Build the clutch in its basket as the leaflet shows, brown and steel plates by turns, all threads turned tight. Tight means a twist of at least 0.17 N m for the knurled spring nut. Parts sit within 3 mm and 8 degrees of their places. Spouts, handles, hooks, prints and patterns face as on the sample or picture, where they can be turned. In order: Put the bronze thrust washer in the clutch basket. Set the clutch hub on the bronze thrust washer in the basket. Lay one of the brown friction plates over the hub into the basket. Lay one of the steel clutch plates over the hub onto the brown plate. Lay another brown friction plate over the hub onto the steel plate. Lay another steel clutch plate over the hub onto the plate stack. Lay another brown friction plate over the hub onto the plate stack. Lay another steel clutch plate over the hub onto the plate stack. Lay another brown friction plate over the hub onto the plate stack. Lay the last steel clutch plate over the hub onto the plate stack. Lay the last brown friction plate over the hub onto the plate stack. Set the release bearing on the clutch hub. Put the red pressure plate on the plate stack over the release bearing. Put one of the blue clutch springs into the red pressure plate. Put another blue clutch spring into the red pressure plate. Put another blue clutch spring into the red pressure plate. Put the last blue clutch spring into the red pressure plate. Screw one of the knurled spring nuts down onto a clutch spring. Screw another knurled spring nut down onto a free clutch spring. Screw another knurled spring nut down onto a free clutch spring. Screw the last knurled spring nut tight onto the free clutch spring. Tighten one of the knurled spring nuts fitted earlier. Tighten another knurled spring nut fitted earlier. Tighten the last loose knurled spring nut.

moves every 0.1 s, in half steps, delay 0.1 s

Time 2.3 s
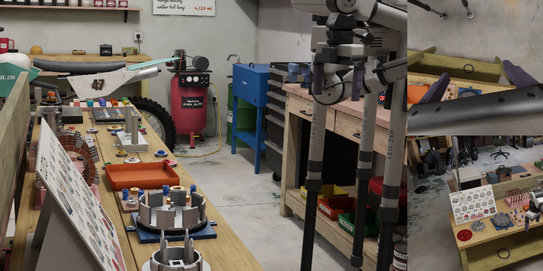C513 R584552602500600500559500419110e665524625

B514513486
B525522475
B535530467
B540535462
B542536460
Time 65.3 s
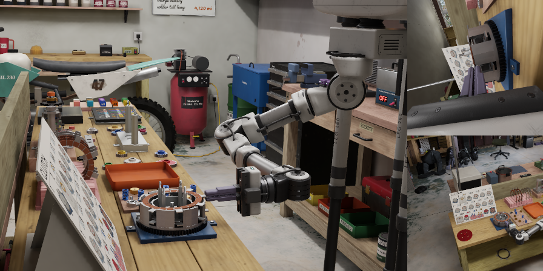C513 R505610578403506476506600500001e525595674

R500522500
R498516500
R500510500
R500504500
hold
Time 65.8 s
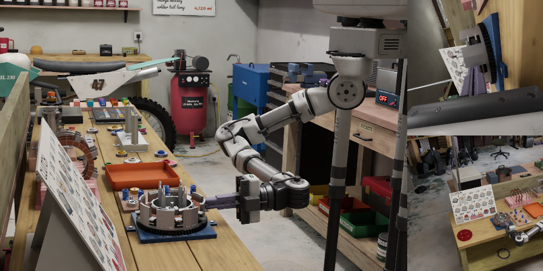C513 R505615578403506476506600500001e526596674

hold
hold
R500500500500500500510
R500500500500500500507
hold
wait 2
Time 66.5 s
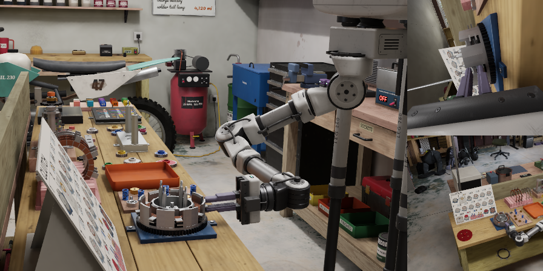C513 R505615578403506476506600500007e526596674

hold
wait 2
R502500502e505508503
R509500502e511518506
R519498504e520532510
R528494507e526540515
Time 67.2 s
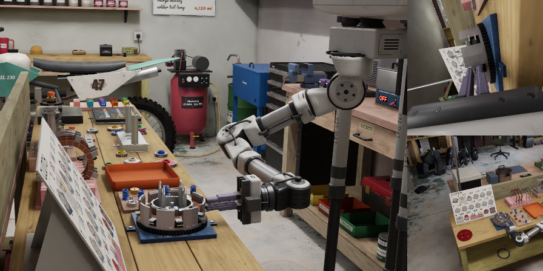C513 R506615578403506476506600501007e526598674

R531476512e533546520
R528452517e538550525
R517426521e542548528
R501412526496502499509e525526523
R481422537489504494500e512506528
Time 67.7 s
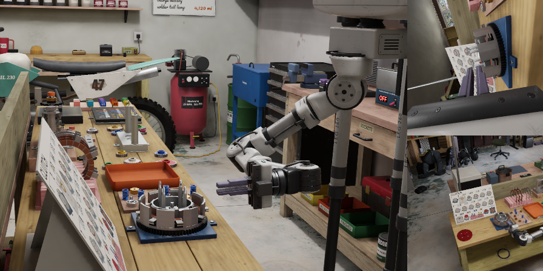C513 R512604582403506476506600500007e535609680

R462446544482506489500e510498537
R444472554475510487500
R434488558470512484500
R431498561468512482500
R431498561468512482500
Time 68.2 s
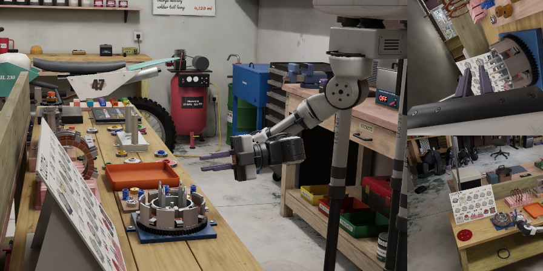C513 R500594594403513481517597480016e540611690

R431498561468514482500
R431498561467514480500
R431498561467512480500e530510528
R431498561468512482500e526508525
R431496561468512482500e522508518
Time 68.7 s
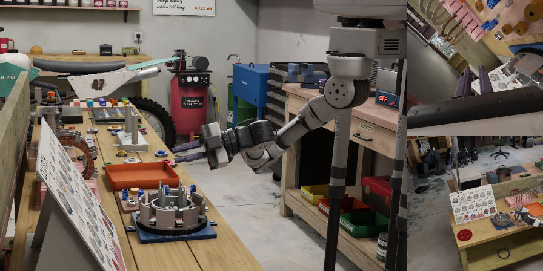C513 R482594610404525487528583451016e549615699

R430498559466512483500e518510511
R432496559466512483500e514506507
R432498559468512482500e507502505
R432496559467512480500e501498504
R432496559467512480500e495494503
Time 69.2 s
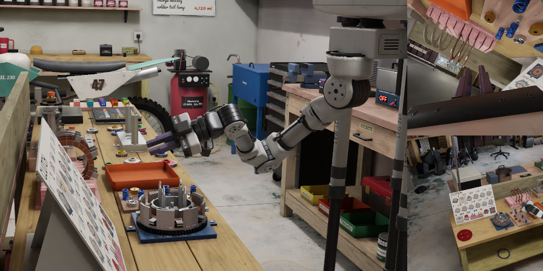C513 R464593625408536488533560427016e553616702

R432496559468512482500e490490502
R432498559468514482500e488486502
R432496559468514482500e484482503
R432496557468512482500e480480504
R432496559468512482500e478478504
